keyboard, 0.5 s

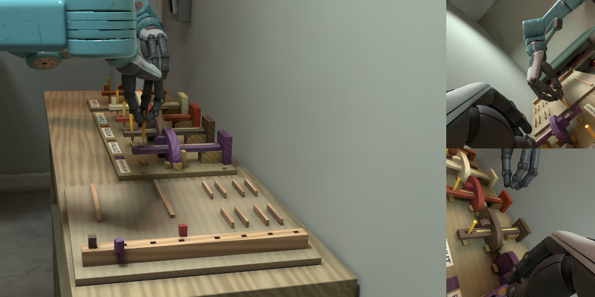R -148 310 1259, 2 100 3, 69 -3 72, 0, tips 15 39 124, 24 50 125, 6 55 125. L -137 261 1450, 19 85 -49, -31 53 79, 5, tips 16 -37 125, 21 -56 125, 4 -57 125. Base. Camera 424, 1 28 96, 100 -4 0

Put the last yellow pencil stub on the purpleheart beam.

R> a2 f6 s2
